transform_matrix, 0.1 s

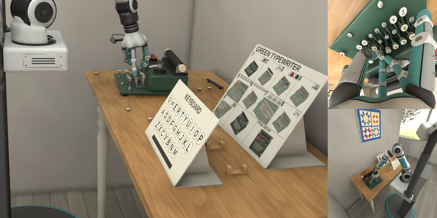R 478 205 88, 26 -2 -97, 96 -8 26, 11, tips 0 -14 146, 101 -33 139, 8 10 147, -8 11 147, -97 -32 141. Base. Camera 26 -1667 580, 27 90 -33, 96 -27 7
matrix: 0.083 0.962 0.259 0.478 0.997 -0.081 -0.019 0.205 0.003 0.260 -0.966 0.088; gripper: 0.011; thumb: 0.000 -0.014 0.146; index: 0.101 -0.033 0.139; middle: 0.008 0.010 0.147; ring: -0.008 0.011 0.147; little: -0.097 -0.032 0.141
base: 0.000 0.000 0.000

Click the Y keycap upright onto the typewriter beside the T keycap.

matrix: 0.083 0.962 0.259 0.478 0.997 -0.081 -0.019 0.204 0.003 0.259 -0.966 0.088; gripper: 0.000; thumb: 0.000 -0.009 0.144; middle: 0.005 0.005 0.145; ring: -0.005 0.008 0.145
